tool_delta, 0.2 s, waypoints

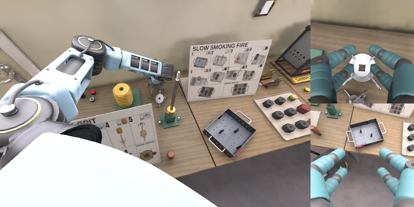R 456 298 1, -25 77 59, 92 0 39, 53, tips 19 -35 131, 19 34 131, -19 35 131, -19 -35 131. L 0 589 547, -21 81 55, 94 1 34, 20, tips 19 18 131, 19 -18 131, -19 -21 132, -19 20 132. Base. Head 32 57. Camera 675, 0 84 54, 100 0 0

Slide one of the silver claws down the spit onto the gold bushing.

R500500500500500500501t500500500i500500500m500500501r500500501 L501504499500500500501t500500499i500500500m500510497r500491497 B500500500 E499499
